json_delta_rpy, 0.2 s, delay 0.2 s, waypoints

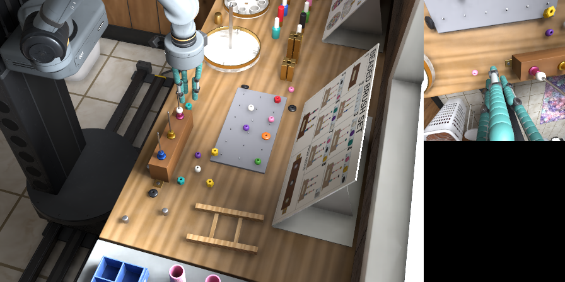R 460 -12 58, -1 -1 -100, 56 -83 0, 28. Base. Camera 838 -956 1122, -19 59 -78, 96 29 -2

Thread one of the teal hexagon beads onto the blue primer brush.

{"arm": {"position": {"x": 0.6, "y": 0.4, "z": -16.7}, "rotation": {"roll": 0.3, "pitch": -0.6, "yaw": -0.3}}, "base": {"forward": 0.0, "left": -0.7, "turn_left": 0.0}}
